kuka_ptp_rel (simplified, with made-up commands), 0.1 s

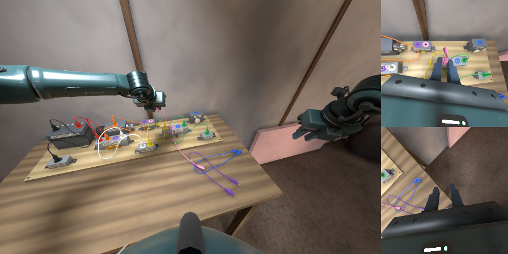R joints 102 83 -90 122 -103 83 -126, 436 -382 215, 42 -10 -90, -26 -97 -1, 26. L joints 111 33 -114 93 -113 57 -109, 632 153 219, 68 -1 -74, -1 -100 0, 13. Torso joints 387. Base. Head 0 38. Camera 116 0 507, 79 0 -62, 0 -100 0

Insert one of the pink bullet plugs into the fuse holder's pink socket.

L: PTP_REL {A1 -1.97, A2 -0.64, A3 0.00, A4 -5.03, A5 0.46, A6 -2.75, A7 -3.44}
L: GRIP(0.4)
